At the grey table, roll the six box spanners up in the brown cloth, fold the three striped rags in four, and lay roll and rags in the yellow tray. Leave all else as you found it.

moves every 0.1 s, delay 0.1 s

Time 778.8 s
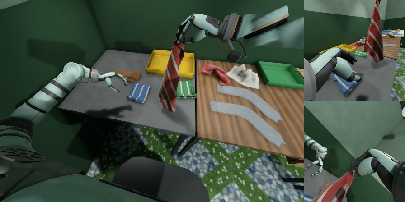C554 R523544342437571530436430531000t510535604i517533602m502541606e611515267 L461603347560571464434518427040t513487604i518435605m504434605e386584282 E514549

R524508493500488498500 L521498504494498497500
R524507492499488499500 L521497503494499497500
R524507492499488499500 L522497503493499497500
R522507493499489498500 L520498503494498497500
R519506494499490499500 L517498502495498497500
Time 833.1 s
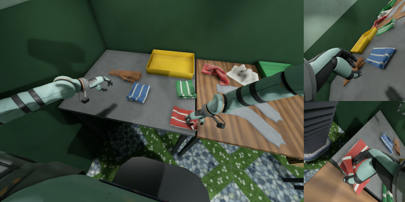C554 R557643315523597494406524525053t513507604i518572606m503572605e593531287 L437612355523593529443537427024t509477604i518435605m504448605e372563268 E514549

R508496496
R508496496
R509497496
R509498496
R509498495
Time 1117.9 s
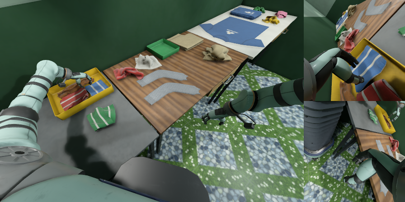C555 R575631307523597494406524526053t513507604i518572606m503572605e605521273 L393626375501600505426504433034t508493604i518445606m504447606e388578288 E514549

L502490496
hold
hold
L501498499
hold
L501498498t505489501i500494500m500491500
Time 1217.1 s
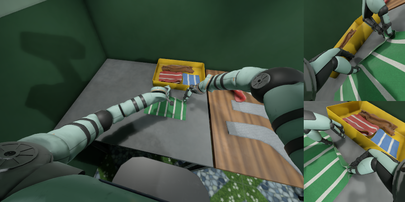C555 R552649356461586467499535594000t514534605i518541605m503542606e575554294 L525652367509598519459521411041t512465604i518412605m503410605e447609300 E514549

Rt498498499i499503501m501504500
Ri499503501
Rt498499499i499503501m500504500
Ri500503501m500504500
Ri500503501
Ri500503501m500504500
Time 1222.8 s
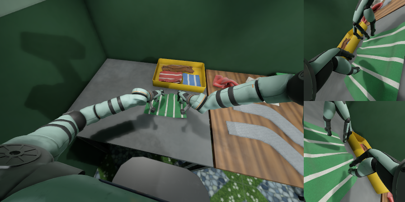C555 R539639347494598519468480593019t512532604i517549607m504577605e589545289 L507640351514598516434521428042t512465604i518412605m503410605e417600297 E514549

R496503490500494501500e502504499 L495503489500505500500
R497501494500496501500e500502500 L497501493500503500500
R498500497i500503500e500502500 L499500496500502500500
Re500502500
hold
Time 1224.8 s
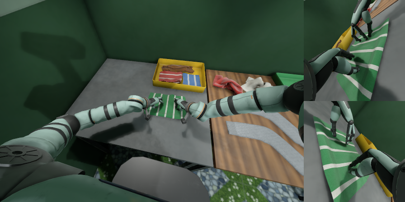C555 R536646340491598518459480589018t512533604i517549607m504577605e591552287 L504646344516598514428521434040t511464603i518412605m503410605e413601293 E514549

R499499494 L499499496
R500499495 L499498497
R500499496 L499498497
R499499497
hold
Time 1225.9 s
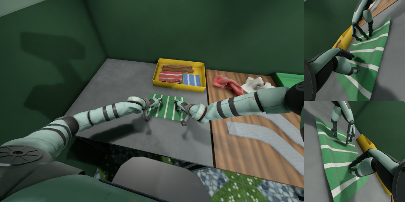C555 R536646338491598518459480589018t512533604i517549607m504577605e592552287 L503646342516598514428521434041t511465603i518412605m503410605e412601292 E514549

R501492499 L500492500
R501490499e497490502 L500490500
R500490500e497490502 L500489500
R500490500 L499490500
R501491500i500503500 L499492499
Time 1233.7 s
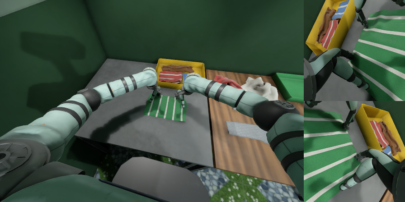C555 R541642349507594467482534592081t512490603i518589604m503590605e585571285 L501642358481594472447466423081t513510603i518411604m503410605e435585313 E514549

R499499492 L499499494
R499499492m500499500 L499499494
R499499493 L499498494
R499499493 L499499494
R500499493 L499499495
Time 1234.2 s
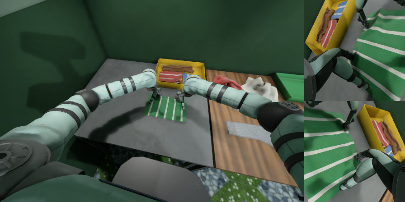C555 R540643346507594467482534592081t513490603i518589604m503590605e588571284 L501642356481594472447466423081t513510603i518411604m503410605e433586312 E514549

R500499495 L499498496
hold
L500499499
hold
hold
Rm501499500
hold
hold
Rm500500501
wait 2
Rm500501500 Lm501500499
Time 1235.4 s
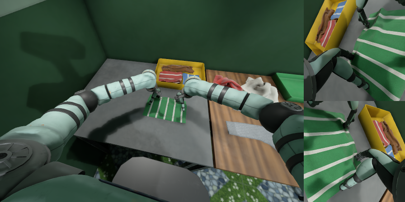C555 R540642344507594467482534592081t513490603i518589604m504589606e589571284 L500642354481594472447466423081t513510603i518411604m504411605e432586312 E514549

hold
hold
hold
Lm499500501
hold
hold
Rm500502500
hold
hold
hold
Rm500502499
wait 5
Rm500501500 Lm500499499
hold
hold
hold
Rm500501501 Lm500500501
hold
Lm500501501
hold
hold
hold
hold
Rm500501499
hold
hold
Lm501500500
hold
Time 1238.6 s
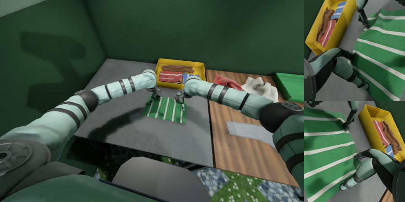C555 R540643344507594466482534592081t513490603i518589604m504590605e589571284 L500642354481594472447466423081t513511603i518411604m504410605e432586312 E514549

hold
Rm500501500 Lm500500499
hold
hold
hold
Lm500500501
Rm500501501
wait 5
Lm499500500
Rm500502499
hold
R500500500 L500499500
R501499502 L500499502
R502499504 L501499503
R502499504 L501498504
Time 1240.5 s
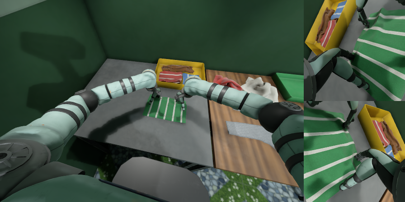C554 R541643345507594466482534592081t513490603i518589604m504590605e588571284 L500642355481594472447466423081t513511603i518411604m503411605e432586312 E514549

R502499504 L501498504m500499499
R502499504 L501499504
R501499504 L502499504m501500500
R501499505 L502498504
R501499504 L501498503
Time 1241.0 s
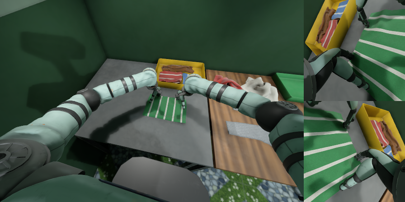C555 R541643348507594466482534592081t513490603i518589604m504590605e587571285 L501642358481594472447466423081t513511603i518411604m503411605e435586313 E514549

R501499501m499501500
R501498499 L500497500
R501494499 L500493500
R500488500 L500488500
R500484499 L500484499
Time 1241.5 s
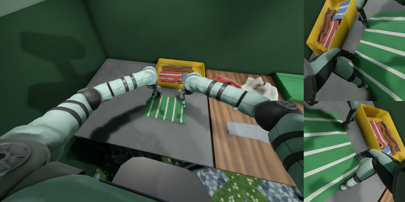C555 R542641349507594466482534592081t513490603i518589604m503590605e586571285 L501641359481594472447466423081t513511603i518411604m504411605e435585313 E514549

R500485498m501499500 L500485498
R500491499
L500497499
hold
hold
hold
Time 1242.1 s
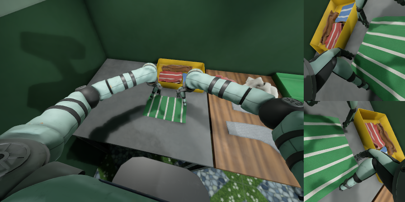C555 R542637349507594466482535592081t513490603i518589604m504590605e587568286 L502637359481594472447466423081t513511603i518411604m504411605e434583314 E514549

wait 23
R500498498 Lt500498501i500502501
R502496496500499500500 L501496498501502499500t500489501i500509501m500506500
R505493494501497501500 L504494496501505499500t500484501i500515501m500512500
R509489490502494501500e517493494 L507492493502508498500t500488501i500513500m500512500
R513486486503491501500 L510489491503511497500t500492500i500511500m500512500
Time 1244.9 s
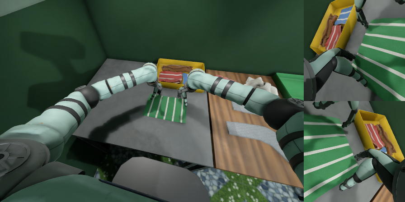C555 R544634347508594468477533592081t513490603i518589604m504590605e592567284 L503635358480595475440468426063t513498606i518425605m504421605e434583314 E514549

R515484483504489502500 L513487490503513497500t500497499i500505500m500511500
R516482482504488502500 L514486489503515497500t500499498i500505500m500505500
R517482482504488502500 L515488488503516497500t500495499i500503500m500505500
R517484481504488502500 L516491488502516496500t500498500i500504500m500501500
R517486481504488502500 L518494488502515496500i500501500m500502500
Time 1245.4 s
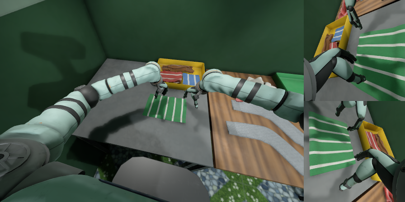C555 R555632339511597477458525587081t513490603i518589604m504590605e608568277 L513635354480597485422475443049t513492605i518432605m504431605e437587315 E514549

R517488481503488502500 L519496488502515496500t500499500i500501500
R517489480503488503500 L520498487502515495500t500492499i500504499m500503499
R517490480503489503500 L520499487502515495500t500499500i500499500m499501500
R516490480503489503500 L520500487501516495500t500498500i500501500m500501500
R516490480503489503500 L520500487501516495500t500501500i500498500m500499500
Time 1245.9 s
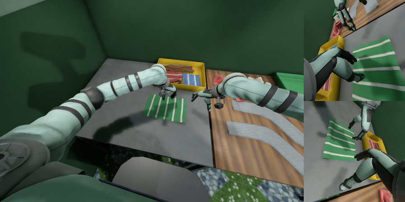C555 R565625328510599488436515576081t513490603i518589604m504590605e623565261 L526634347486599494405485471043t513489605i518433605m503433605e442590315 E514549

R517490481503489503500 L519501488501515496500i500499500
R517491481503488503500 L519503489501515496500
R517492480502488503500 L519506489501514495500
R518493480502487503500 L519508490501514495500
R518494480502487503500 L518511491500514496500
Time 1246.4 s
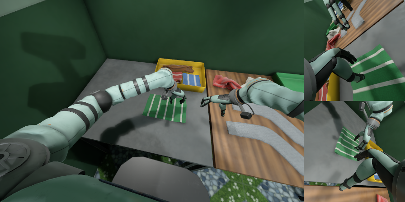C555 R574622319506600495421508561081t513490603i518589604m504590605e629562250 L536637342493600499400493496044t513489604i518433605m504432605e449592313 E514549

R517495480501487503500 L518513492500513496500
R516495481501487503500 L516513493500512496500
R514496484502489502500 L514511493500510497500
R510497488501492502500 L510507495500507498500
R505497492500495501500 L505504497500505498500
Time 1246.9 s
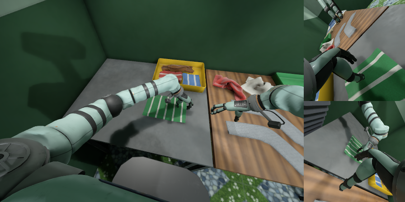C555 R583620309501600500409501542081t513490603i518589604m504590605e634560238 L546644338499600499402499519044t513489604i518433605m504432605e459595310 E514549

R502498496 L501501498
R500498499500499500500
L499498499
hold
R499499499 Lt501494500i500493500m500493500
Lt500491501i500492500m500492500
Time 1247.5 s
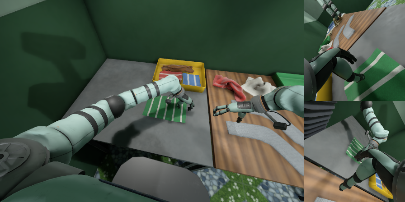C555 R584619308500600500408500539081t513490603i518589604m504590605e634560236 L547645338500600499402501522044t513489604i518433605m504432605e462596309 E514549

Lt500493501i500493500
Lt500492501i500496500
Lt501491500
Lt501490499
Lt501490499
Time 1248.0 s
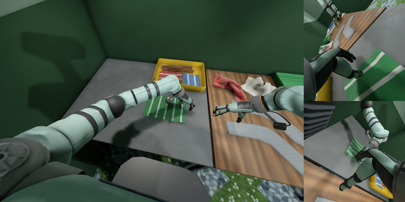C555 R584620308500600500408500539081t513490603i518589604m504590605e634560236 L547645338500600499402501522041t513478605i518424605m504424605e462596309 E514549

Lt501491499
hold
hold
Lt500499500
hold
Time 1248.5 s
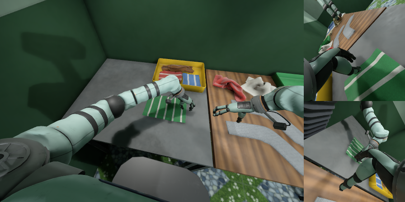C555 R584620308500600500408500539081t513490603i518589604m504590605e634560236 L547645338500600499402501522030t515466604i518424605m504424605e462596309 E514549

hold
hold
hold
L498498500
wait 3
L499500499
L499501499
L499503499
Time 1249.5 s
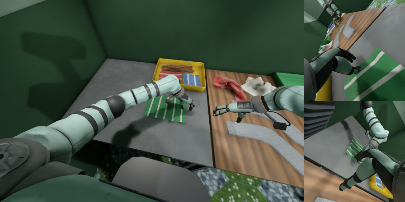C555 R584620308500600500408500539081t513490603i518589604m504590605e634560236 L547646338500600499402501522030t515466604i518424605m504424605e462596309 E514549

L499505499
L499507499
L498507499
L498507499
L499506499
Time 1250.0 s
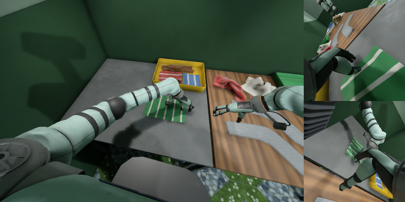C555 R584620308500600500408500539081t513490603i518589604m504590605e634560236 L547650338500600499402501522030t515466604i518424605m504424605e462597308 E514549

L499504499
L499502499
hold
hold
Li500509500m500507500
Li502506501m499504502
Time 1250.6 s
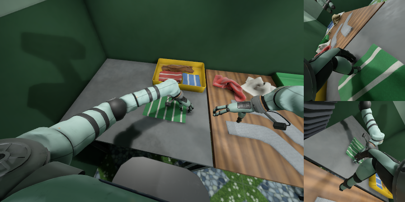C555 R584619308500600500408500539081t513490603i518589604m504590605e634560236 L547652338500600499402501522030t515466604i518424605m504424605e463598308 E514549

Li502509500m499504502
Li502509499m499504501
Li500509499m500506500
Li500509499m499507500
Li499508498m499506500
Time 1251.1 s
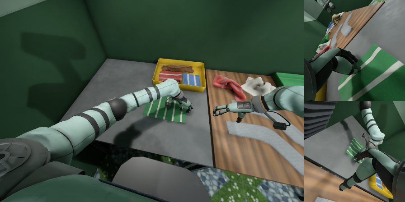C555 R584620308500600500408500539081t513490603i518589604m504590605e634560236 L547652338500600499402501522020t515466604i520437605m503431607e463598308 E514549

Li499508498m499506500
Lt500501500i499508498m500506500
hold
Li500506499m500503500
Li499506499m500503500
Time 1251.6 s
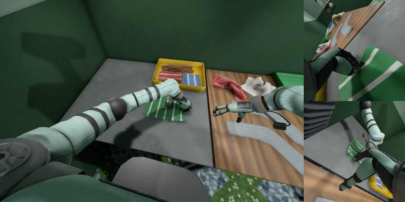C555 R584620308500600500408500539081t513490603i518589604m504590605e634560236 L547652338500600499402501522011t514467604i519447603m502440607e463598308 E514549

Li499506498
Li499506498m500503499
Li500506498m500503499
Li500505499
L498498499i500506498m500502500
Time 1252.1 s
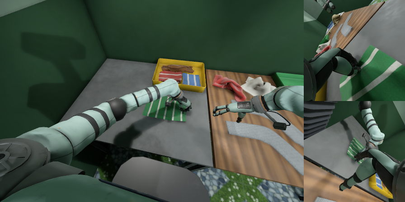C555 R584619308500600500408500539081t513490603i518589604m504590605e634560236 L547652338501600499402501522006t514467604i518454601m502443606e463597308 E514549

L498494499i499506498
L499492499i499506497
L499494500i499506497
Li499506497
L499498499
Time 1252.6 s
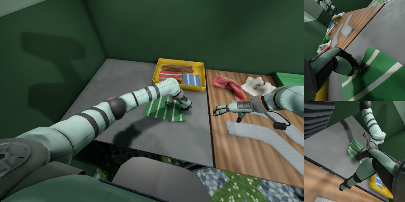C555 R584619308500600500408500539081t513490603i518589604m504590605e634560236 L547650338500600499402501522005t514470605i517459600m502445606e463597308 E514549

Li500505498
Lt499500499i501495503m502503499
L498498499t498509499i502478507m502498499
L497498500t498516499i501469506m501492499
L496498500t499517500i500477503m500487500
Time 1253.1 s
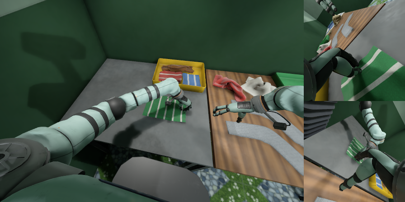C555 R584619308500600500408500539081t513490603i518589604m504590605e634560236 L546650338500600499402501522014t513474604i518449604m504445605e463597308 E514549

L495498500t500511500i499490500
L496499500
L496499499
L497498499
hold
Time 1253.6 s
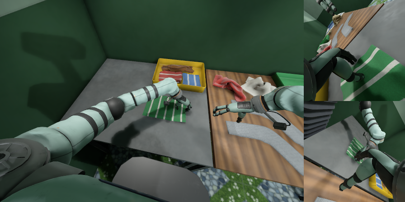C555 R584619308500600500408500539081t513490603i518589604m504590605e634560236 L545650338500600499402501522041t513488604i517433605m503434605e461597308 E514549

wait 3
L498499499
L497500499
L496500500
L496501500
L497502500
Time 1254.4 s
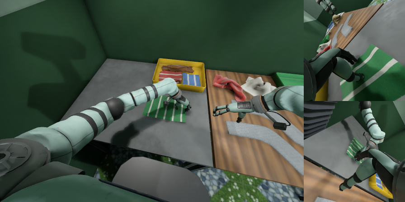C555 R584619308500600500408500539081t513490603i518589604m504590605e634560236 L544650339500600499402501522042t513488604i517433605m503434605e460598308 E514549

L497502500
L498501499
L499501499
hold
hold
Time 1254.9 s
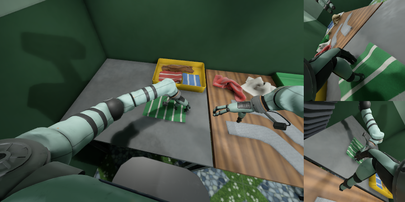C555 R584619308500600500408500539081t513490603i518589604m504590605e634560236 L543652339501600499402501522042t513488604i517433605m503434605e460598308 E514549

Lt500498500i500501500m500501500
Lt500494500i500505500m500505500
hold
L498500499t500495500i500505500m500505500
Lt500496500i500505500m500504500
Lt500496500i500505500m500504500
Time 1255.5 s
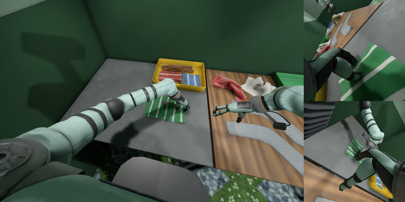C555 R584620308500600500408500539081t513490603i518589604m504590605e634560236 L543652339501600499402501522033t513483604i517438605m503438605e460598308 E514549

Lt500496500i500505500m500504500
Lt500495500i500505500m500504500
Lt500495500i500505500m500504500
Lt500495500i500506500m500504501
Lt500495500i500506500m500504501
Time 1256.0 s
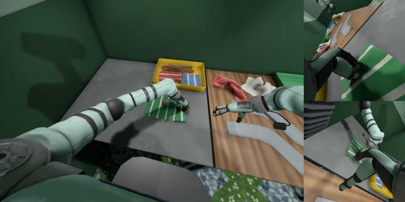C555 R584620308500600500408500539081t513490603i518589604m504590605e634560236 L543651339501600499402501522021t513478605i517444606m503445605e460598308 E514549

Lt500495500i500506500m500505500
Lt500494500i500507500m500506500
Lt500494500i500507500m500505500
Lt500494499i500507499m500505500
Lt500493499i500508499m500506500
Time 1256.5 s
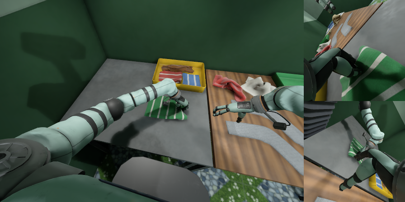C555 R584620308500600500408500539081t513490603i518589604m504590605e634560236 L544651339501600499402501522010t512473605i517451606m503451606e460598308 E514549

Lt500492499i500508498
Li500508498m500506499
Lt501498499i500504499m500506499
Li500503499m500506499
Lt501493498i500504499m500501499
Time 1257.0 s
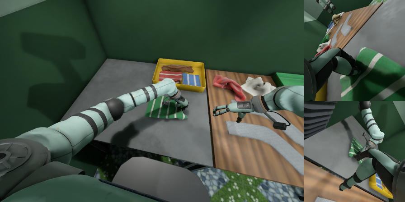C555 R584619308500600500408500539081t513490603i518589604m504590605e634560236 L544651339501600499402501522003t512472605i518456606m503457606e460598308 E514549

Lt502485496i499508497m501503498
Lt503477493i499511495m501504497
Lt503475491i498514494m501506497
hold
hold
Lt503476491m500508497
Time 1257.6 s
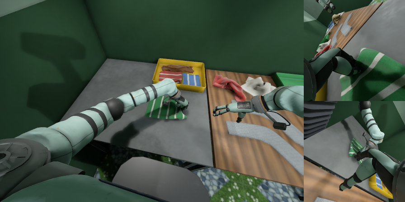C555 R585619308500600500408500539081t513490603i518589604m504590605e634560236 L544651339500600499402501522000t512470606i519458606m505457606e460598308 E514549

Lm500508496
hold
Lt503475490i497514494
Lm499508496
hold
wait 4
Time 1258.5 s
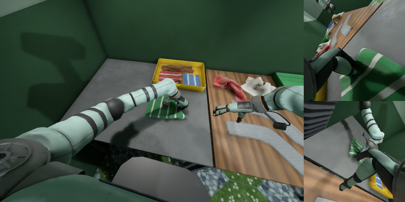C555 R585619308500600500408500539081t513490603i518589604m504590605e634560236 L543651339501600499402501522000t511470605i516458605m503458606e460598308 E514549

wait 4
L499500499
L499498499
L498495500
L498492500
L498489499
L497487499
L496487499500500498500
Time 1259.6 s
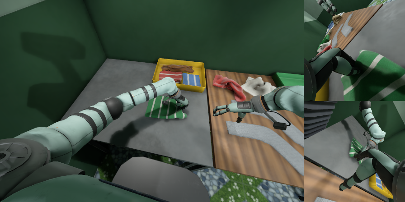C555 R584619308500600500408500539081t513490603i518589604m504590605e634560236 L543648339500600499402500522000t511470605i516457605m503458606e458597309 E514549

L495486500500500497500
L494487501499500497500
L495488500499500496500
L496490500
L497494500499500498500
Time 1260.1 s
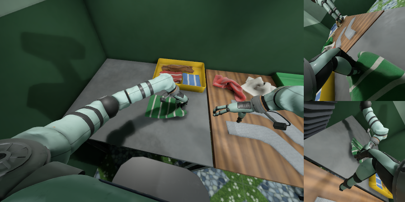C555 R584619308500600500408500539081t513490603i518589604m504590605e634560236 L541642339506600499403506522000t511470605i516457605m503458606e454597310 E514549

L498496499
hold
hold
L499499499
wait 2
L497497500
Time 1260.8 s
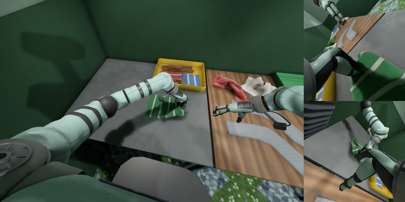C555 R584619308500600500408500539081t513490603i518589604m504590605e634560236 L541641339507600498403507522000t511470605i516457605m503458606e453597310 E514549

L495496500500500499500
L492495501500500497500
L489493502500500496500
L487492502499500495500
L485492501498500495500
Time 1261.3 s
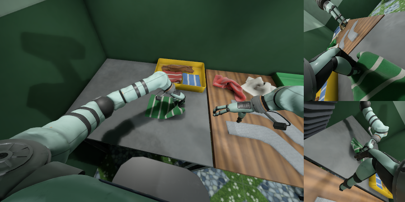C555 R584619308500600500408500539081t513490603i518589604m504590605e634560236 L537638340513599497403513522000t511470605i516457605m503458606e448598310 E514549

L485492502499500495500
L485494503499500495500
L484496503499500494500
L483497502498501494500
L484497503498500494500
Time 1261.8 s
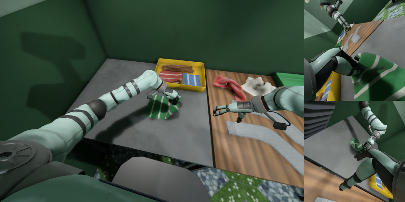C555 R585620308500600500408500539081t513490603i518589604m504590605e634560236 L529636342522597495405522521000t511470605i516457605m503458606e441600308 E514549

L484499503499500494500
L484501503499500494500
L484502502498500494500
L484503502498500494500
L484504503499500493500
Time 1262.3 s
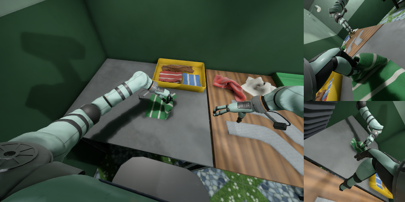C555 R585619308500600500408500539081t513490603i518589604m504590605e634560236 L521637344533594492408534521000t511470605i516457605m503458606e435603304 E514549

L485506502499500493500
L487506502499500494500
L488506502499500495500
L488506501499500495500
L490506501499500495500
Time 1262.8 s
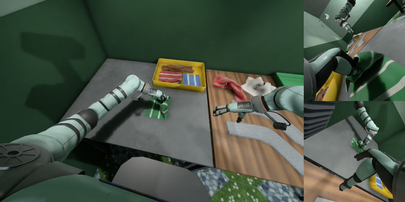C555 R585619308500600500408500539081t513490603i518589604m504590605e634560236 L515640345544589490413545520000t511470605i516457605m503458606e431607300 E514549

L492505501499500496500
L494504501499500497500
L496502500
hold
hold
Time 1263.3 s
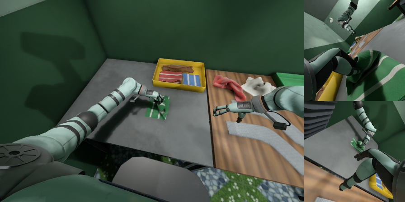C555 R585619308500600500408500539081t513490603i518589604m504590605e634560236 L511643346549587489416550519000t511470605i516457605m503458606e431609298 E514549

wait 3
L498499499500500499500
L498500500
L497502500500500499500
L495503500500500499500
L495504500500500498500
